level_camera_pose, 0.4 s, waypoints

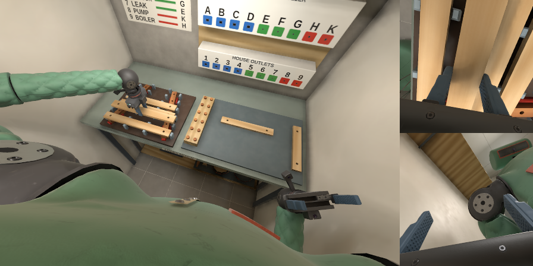R 305 410 58, -11 -98 -17, -99 12 -8, 110. L -308 674 558, 0 100 0, 32 0 95, 41. Base. Camera 1631, 0 85 52, 100 0 0
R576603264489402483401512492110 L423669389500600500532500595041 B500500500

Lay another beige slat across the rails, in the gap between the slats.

R576603265489402483401512492110 L418672389500600500532500595032
